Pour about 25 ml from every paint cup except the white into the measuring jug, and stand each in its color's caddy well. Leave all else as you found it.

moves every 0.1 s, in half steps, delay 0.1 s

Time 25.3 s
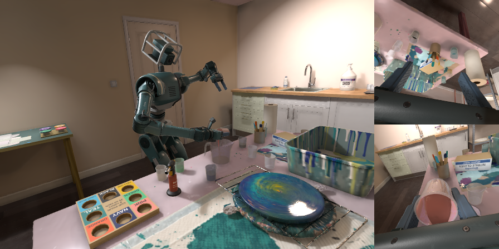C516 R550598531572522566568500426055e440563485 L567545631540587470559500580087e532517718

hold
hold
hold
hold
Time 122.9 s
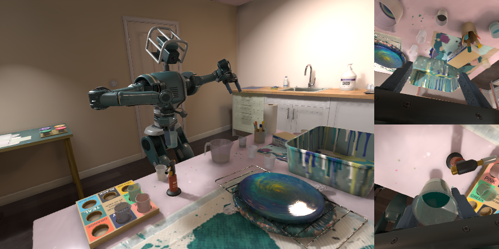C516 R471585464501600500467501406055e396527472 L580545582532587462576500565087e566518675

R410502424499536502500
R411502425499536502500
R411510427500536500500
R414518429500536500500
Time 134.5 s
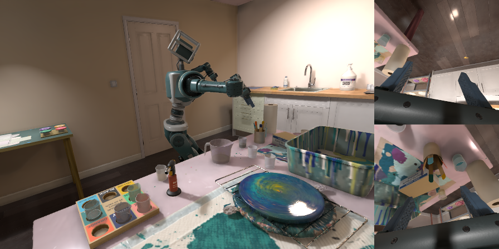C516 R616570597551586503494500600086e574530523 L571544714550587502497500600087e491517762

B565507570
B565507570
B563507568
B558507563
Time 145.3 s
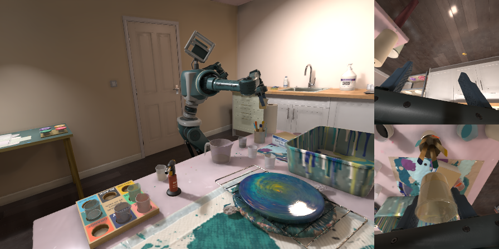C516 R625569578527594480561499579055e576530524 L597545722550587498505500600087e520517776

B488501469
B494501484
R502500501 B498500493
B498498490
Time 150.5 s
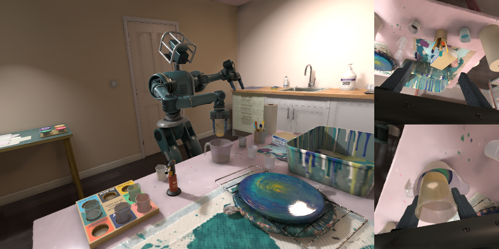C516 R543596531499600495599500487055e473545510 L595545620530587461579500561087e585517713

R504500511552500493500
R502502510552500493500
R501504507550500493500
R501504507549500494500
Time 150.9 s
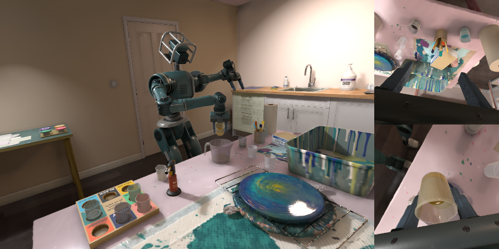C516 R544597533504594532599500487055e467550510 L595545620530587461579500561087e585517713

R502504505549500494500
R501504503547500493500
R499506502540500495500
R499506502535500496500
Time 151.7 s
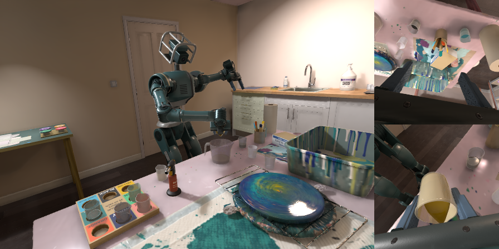C516 R544599533510564576599500487055e467559513 L595545620531587461579500561087e585517713

hold
hold
hold
hold
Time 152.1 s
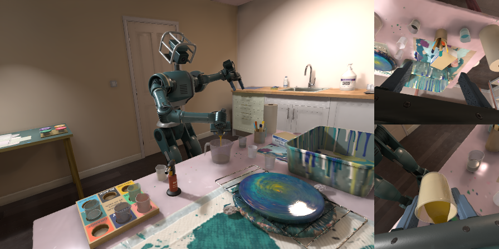C516 R544599533510562578599500487055e467559513 L595545620531587461579500561087e585517713

hold
hold
hold
hold
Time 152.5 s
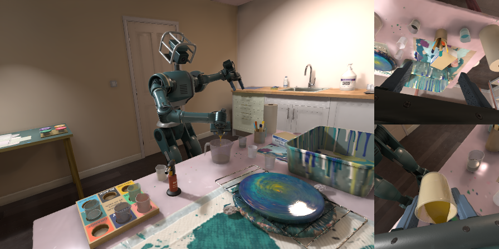C516 R544599533510562577599500487055e467559513 L595545620531587461579500561087e585517713

R500500500507500499500
R500502500514498498500
R499504497521498497500
R499502497524500496500
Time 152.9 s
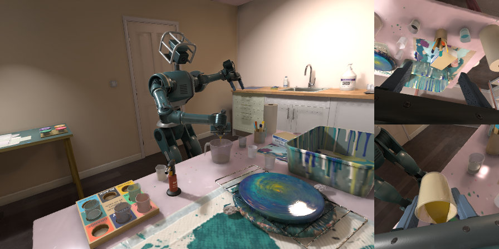C516 R544599533510555583599500488055e469561515 L595545620531587461579500561087e585517713

R499500497521500497500
R501498498516500499500
hold
R500498500
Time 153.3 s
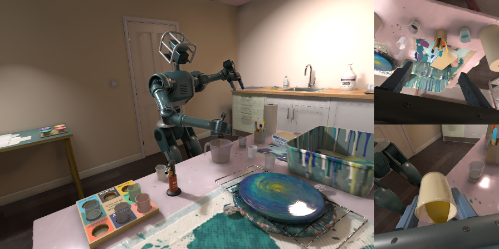C516 R544599532511544589599500487055e471562516 L595545620531587461579500561087e585517713

hold
hold
hold
hold
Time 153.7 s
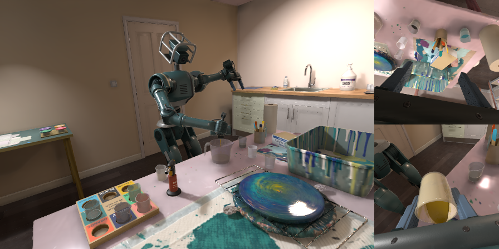C516 R544599533511544589599500487055e471562516 L595545620531587461579500561087e585517713

R500504500491500500500
R499506502479500501500
R500500504464500505500
R500494504453500507500
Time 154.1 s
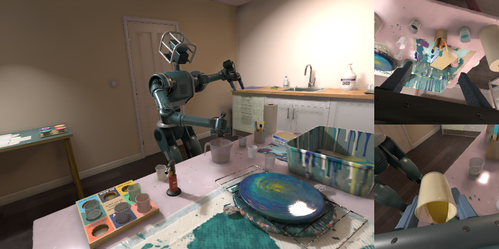C516 R544600533510557581599500488055e468560514 L595545620531587461579500561087e585517713

R499490502444500507500
R500490500441500508500
R501492498439500507500
R500494496441500508500
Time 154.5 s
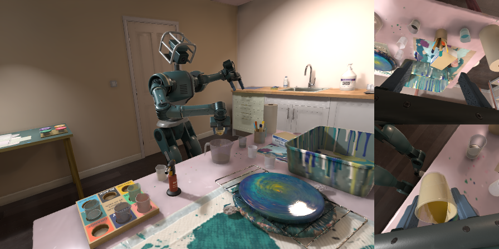C516 R544598533506587550599500488055e466552510 L595545620531587461579500561087e585517713

R499494493441500508500
R498494490441500508500
R497496488439500507500
R498498486439500507500
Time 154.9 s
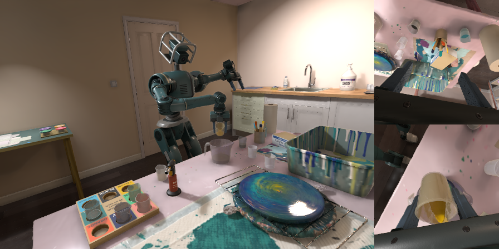C516 R543597531501600507599500487055e470546509 L595545620531587461579500561087e585517713

R499500484444500507500
R499500484448500507500
R500500487463500504500
R499500493477500502500
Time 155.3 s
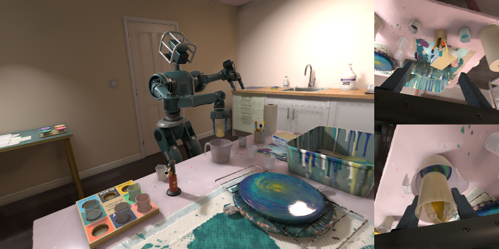C516 R543597528496596471599500487055e478543511 L595545620531587461579500561087e585517713

hold
R500502500497500501500
hold
R500500500
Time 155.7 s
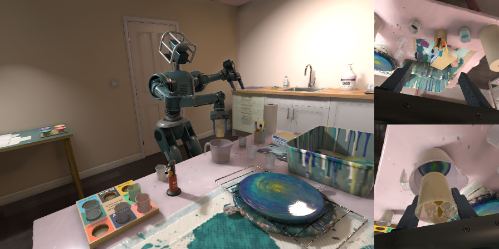C516 R543597528496594466599500487055e479543512 L595545620531587461579500561087e585517713

hold
R498500499
R492500494500504500500
R481502489500508500500
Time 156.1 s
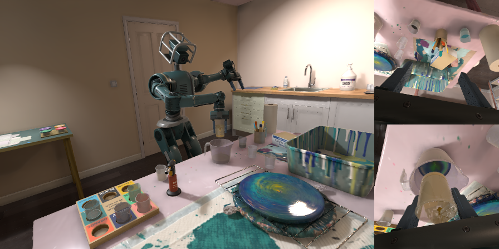C516 R542597527495594466599500486055e478543511 L595545620530587461579500561087e585517713

R464502479500512500500
R445502467500518500500
R425502454500528500500
R411502445501534503500
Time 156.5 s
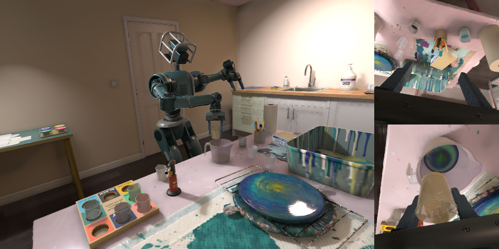C516 R531597520491594467596499472055e468543508 L595545620530587461579500561087e585517713

R402504441501536503500
R398504439500536500500
R396502438500538500500
R396502438499538502500
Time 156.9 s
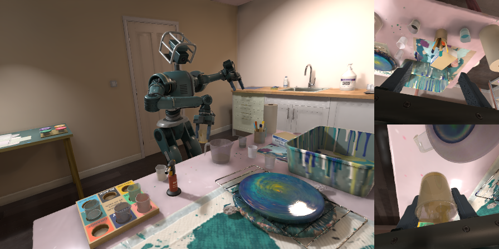C516 R509598507482594471585500447055e447541505 L595545620530587461579500561087e585517713

R398504439499538502500
R398504439500538500500
R398504439500538500500
R399502437500538500500
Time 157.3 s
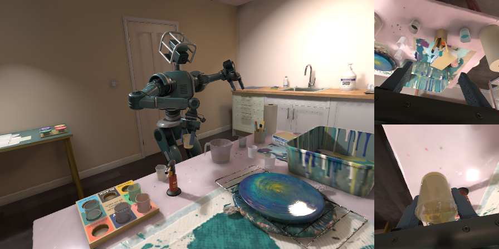C516 R487599494475594477567500425055e427536508 L595545620530587461579500561087e585517713

R399502437499538502500
R398504439499536502500
R400506440500536500500
R400510440500538500500
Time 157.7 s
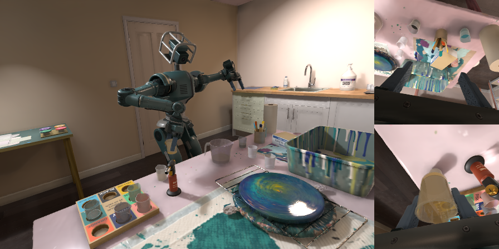C516 R465600481469594485543500410055e413532513 L595545620530587461579500561087e585517713

R400514440500538500500
R402520441500538500500
R404526442500538500500
R405530444499536502500
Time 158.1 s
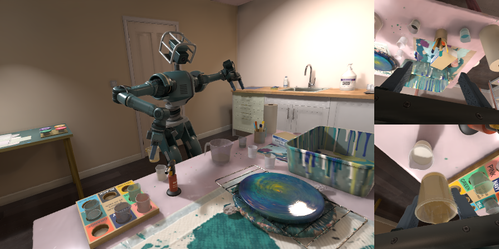C516 R443604468466594495516501401055e407529517 L595545620530587461579500561087e585517713

R406530445499536502500
R413528446500534500500
R426526454498528499500
R442520464497522501500
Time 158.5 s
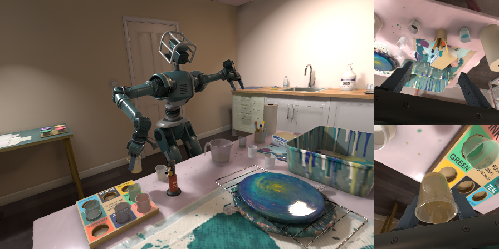C516 R425610457466594504491501400055e409531516 L595545620531587461579500561087e585517713

R461514475499516502500
R476508484500510500500
hold
R496500498
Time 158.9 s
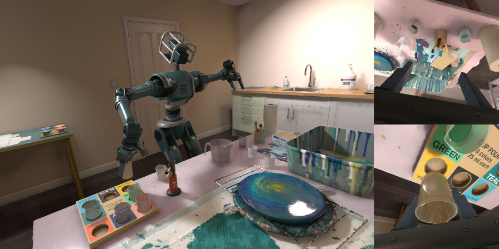C516 R419612454467594506482500402055e411533515 L595545620531587461579500561087e585517713

hold
hold
R500504500
R496512498
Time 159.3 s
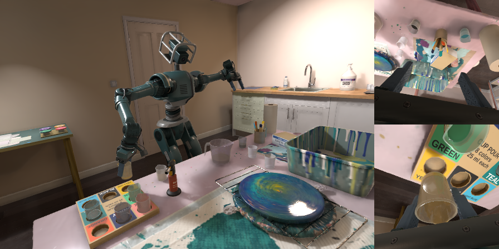C516 R418612453466594506483500402055e411533515 L595545620531587461579500561087e585517713

R495524497
R493532497
R493538497
R495540497
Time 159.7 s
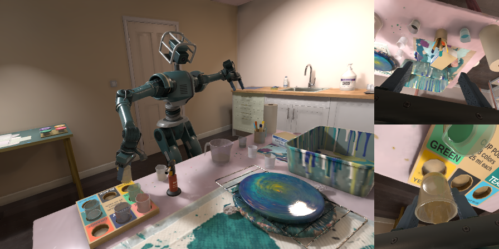C516 R417619453466594506483501402055e413535514 L595545620531587461579500561087e585517713

R498540499e519510491
R500536500e519508491
R501530498e516514494
R500528500
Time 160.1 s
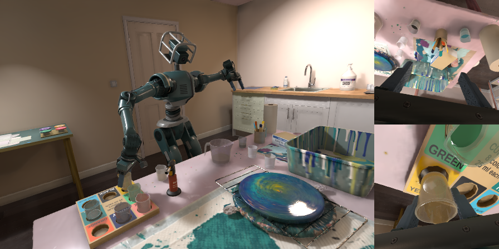C516 R417627453466594506483500401055e417538512 L595545620530587461579500561087e585517713

R500524500
R499520502
R499512502
R498506499
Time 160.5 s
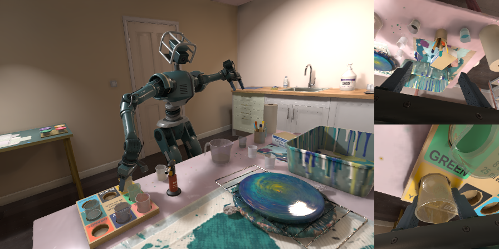C516 R417631453467594506483500401055e419541512 L595545620530587461579500561087e585517713

R498504499
hold
hold
hold
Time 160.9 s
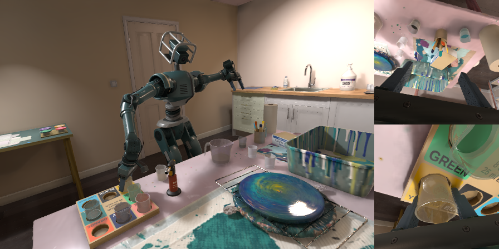C516 R417631453466594506483500402055e420541512 L595545620530587461579500561087e585517713

R500500500
hold
hold
hold
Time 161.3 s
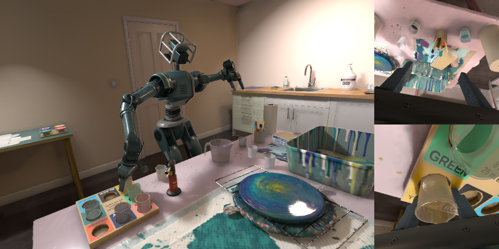C516 R417631453466594506483500401055e419541512 L595545620530587461579500561087e585517713

R500502500500500500515
hold
hold
hold
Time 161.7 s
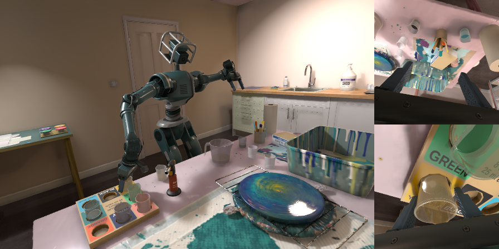C516 R417631453466594506483500401070e419541512 L595545620531587461579500561087e585517713

R500498500
R500494500
R498488499
R498472499
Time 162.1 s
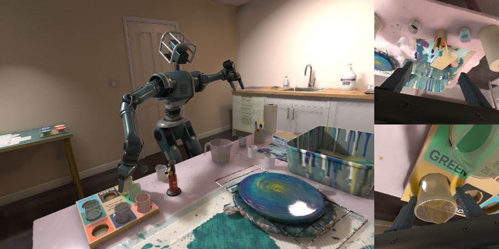C516 R417630453466594506483500401070e419540512 L595545620531587461579500561087e585517713

R500454500
R500434500
R500418500
R508414506
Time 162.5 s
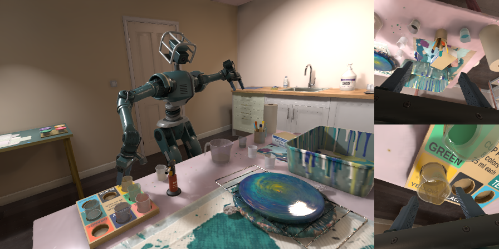C516 R417616453466594506483500401070e413534514 L595545620531587461579500561087e585517713

R518420513500498500500
R536434526501496498500
R554450536501496494503
R574470550502494492500
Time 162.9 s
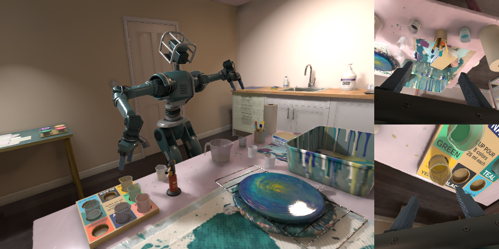C516 R424602458468595505485500401071e406528517 L595545620531587461579500561087e585517713

R590488562502492492500
R600498569502490492500
R601500572502490492500
R601500572502492490500
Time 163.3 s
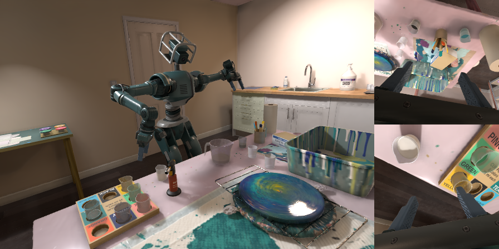C516 R445600472474596503492501400073e405528518 L595545620531587461579500561087e585517713

R601502572502492490500
R601502572502490490503
R603502573502490490500
R604502571502492490500
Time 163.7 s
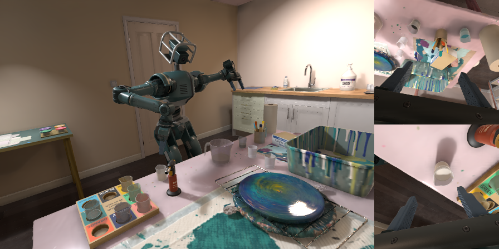C516 R467600487480598502499502400076e411530515 L595545620531587461579500561087e585517713

R602500570502492490500e549516475
R602500570502490490500
R601500572502490490500
R601502572502490490503
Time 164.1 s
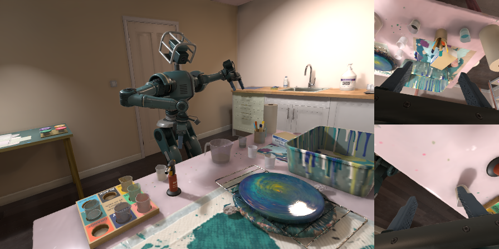C516 R489601502487599503506503400076e423535509 L595545620531587461579500561087e585517713

R601500572500490491500
R601500572500492491500
R601500572502492490500e589522489
R602500570502490490500e594516493
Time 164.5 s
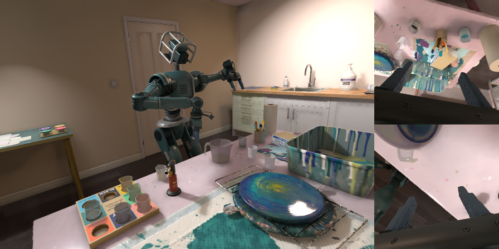C516 R511601518493600503513503401079e441540506 L595545620531587461579500561087e585517713

R602500570501490489500
R602500570501490489503
R601498572502490490500
R601498572502492490500
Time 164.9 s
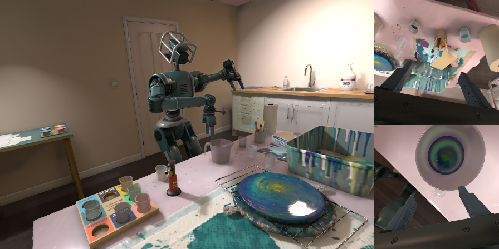C516 R533601533500600503521503402082e462544507 L595545620531587461579500561087e585517713

R602500570501492489500
R604500571501490489500
R603500573501490489500
R601500572500490491500
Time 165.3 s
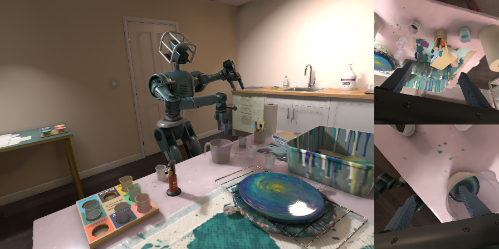C516 R556601548507600504528502404082e484547515 L595545620531587461579500561087e585517713

R599500571500492491503
R596504567501492489500
R592512563502492490500
R575526553502492492500
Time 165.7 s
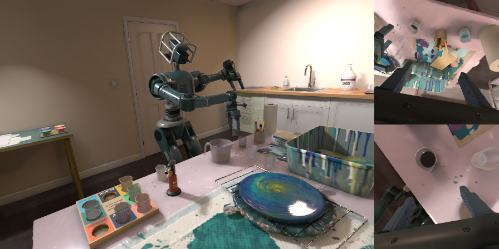C516 R577602563513599506534501406085e502548528 L595545620531587461579500561087e585517713

R558540541501494494500
R537550524500496496500
R519552511
R507542503
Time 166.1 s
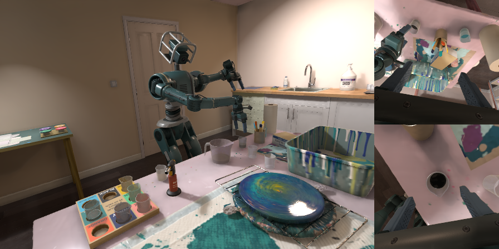C516 R586611569515599506537500407085e508552537 L595545620531587461579500561087e585517713

R502528501
R498516499
hold
hold
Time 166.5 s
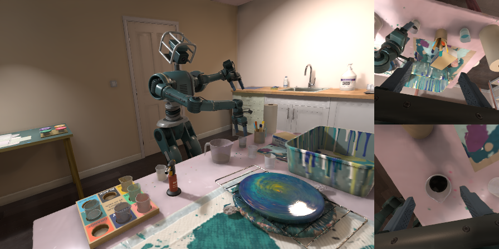C516 R586615569515599506537500407085e508553538 L595545620531587461579500561087e585517713

R501498498500504500500
R503496499498510504500
R505492498498520508500
R505490498499528513500
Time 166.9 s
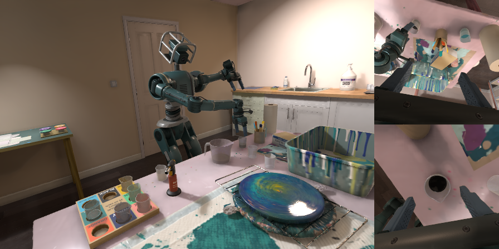C516 R586615569513599504529500404085e510553540 L595545620531587461579500561087e585517713

R505492498498534514500
R504494500498536514500
R503498499499532513500
R503502499498524510500
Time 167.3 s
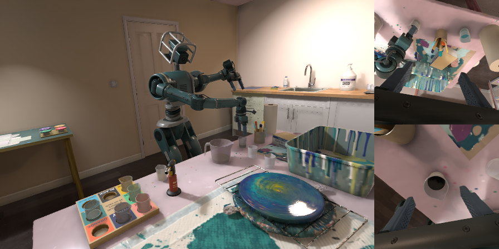C516 R587613569504600501505501400085e514551546 L595545620531587461579500561087e585517713

R503506499497514505500
R503506499498506504500
R501506498
hold
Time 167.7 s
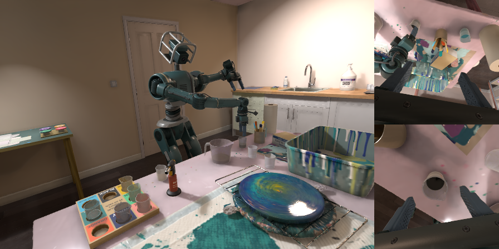C516 R588614568500600500498500400085e516550549 L595545620531587461579500561087e585517713

hold
hold
R499506502
R497516501500498500495
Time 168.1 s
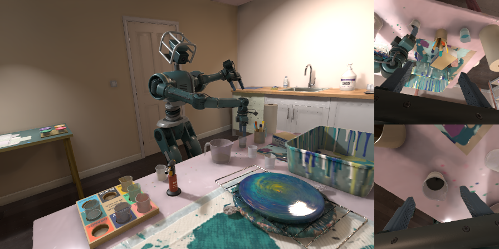C516 R588615569500600500498500400085e516551549 L595545620531587461579500561087e585517713

R496530503
R498542504500496500493
R498552504502496501495
R500554500501498498494
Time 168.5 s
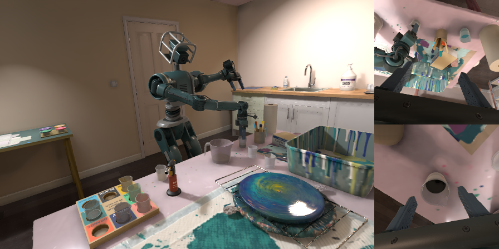C516 R587623569500600500500500400075e516554552 L595545620531587461579500561087e585517713

R498552499
R500544500500498500492
R500532500
R500518500500500500500
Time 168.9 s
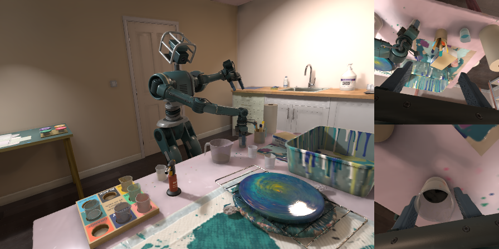C516 R587633569500600500502500400064e516558556 L595545620531587461579500561087e585517713

R500508500
R500504500
hold
R500500500500500500493
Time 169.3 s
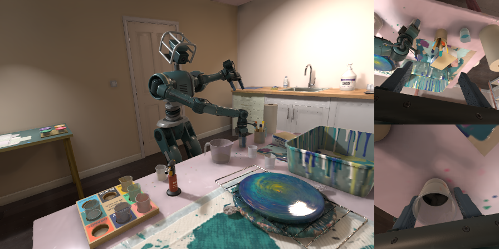C516 R587634569500600500501500400064e516558557 L595545620531587461579500561087e585517713

hold
R500498500500500500493
hold
R500500500
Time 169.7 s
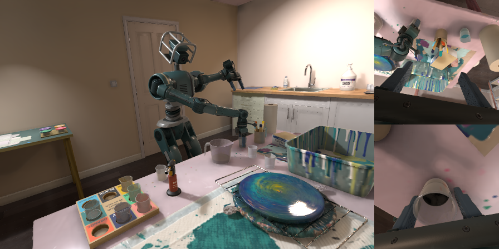C516 R587634569500600500501500400057e516558556 L595545620531587461579500561087e585517713

R500500500500500500493
hold
hold
hold
